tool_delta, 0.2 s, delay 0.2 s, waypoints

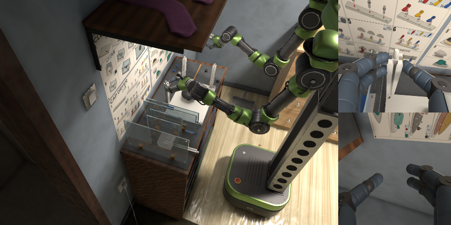R 247 1057 1565, -70 33 63, -33 -94 12, 36, tips 0 -27 145, 12 26 146, -12 26 146. L -12 992 1046, -82 44 37, 37 -9 92, 16, tips 0 17 145, 12 -16 146, -12 -16 146. Base. Camera 2105, 0 76 65, 100 0 0

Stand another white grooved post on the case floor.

R500500500500500500501t500500500i500501500m500501500 L436519543505496509486t500478490i500520492m500521491 B499500500
